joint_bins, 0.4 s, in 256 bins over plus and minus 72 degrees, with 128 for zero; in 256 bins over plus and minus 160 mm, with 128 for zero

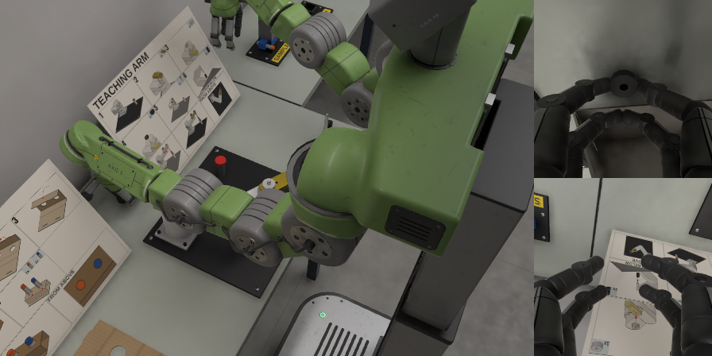R joints 17 25 73 17 116 153 -6, 588 -348 230, 0 1 -100, -25 97 1, 38, tips 18 -27 146, 18 27 147, -18 26 146, -18 -26 147. L joints -6 40 20 31 51 -112 -145, 651 74 25, -4 -24 -97, 99 -14 0, 21, tips 18 19 145, 18 -18 145, -18 -5 141, -18 5 141. Torso joints 752. Base. Camera -38 638 1155, 28 -54 -80, -89 -46 0

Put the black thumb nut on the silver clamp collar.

128 128 128 128 128 128 128 76 128 128 128 128 128 128 128 128 128 128 128 128 125 120 148 132 128 106 145 14 128 135 131 128 120 133 128 120 133 128 136 133 128 128 128 128
